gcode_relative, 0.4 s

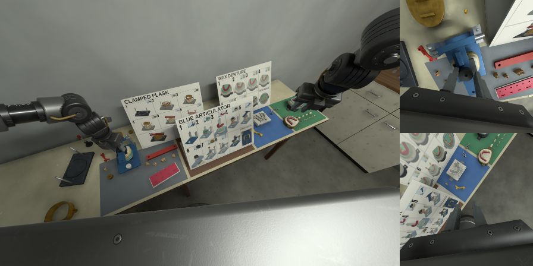R 464 -435 342, 32 -14 -94, -40 -91 0, 26. L 476 376 116, 0 0 -100, -18 -98 0, 36. Base. Camera 122 -7 723, 56 -5 -83, -9 -100 0

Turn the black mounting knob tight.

T2 G91 G1 X0.1 Y0.1 Z1.3 A0.0 B0.2 C41.3 S35.7
